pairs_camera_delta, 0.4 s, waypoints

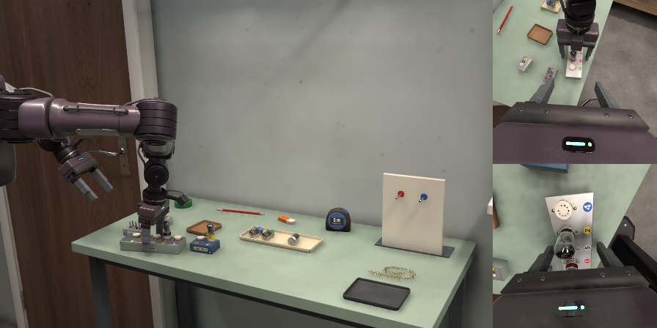R -267 221 1636, -9 95 29, -26 26 -93, 84. L -417 80 1638, 65 76 3, -26 26 -93, 80. Camera 1489, -5 -96 -26

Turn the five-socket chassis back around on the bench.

R: position x=+0 y=+0 z=+0 rotation rx=+0.0 ry=-0.1 rz=-0.4 grip=-40 | L: position x=+0 y=+0 z=+0 rotation rx=-0.1 ry=-0.3 rz=-0.3
